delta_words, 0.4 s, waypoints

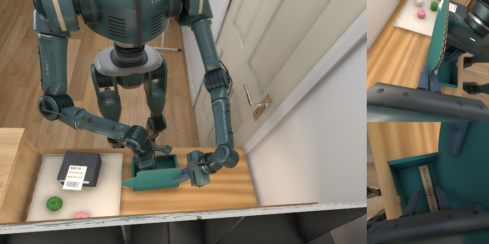R 20 809 292, 34 92 -18, 11 -23 -97, 38. L 99 747 251, -63 77 -10, -14 1 99, 2. Base. Camera 875, 14 83 54, 99 -16 0

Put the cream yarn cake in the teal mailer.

R left 44 up 26 away 7 tipnear 2 cw 20 tipright 4 L right 0 close 2 B500500500
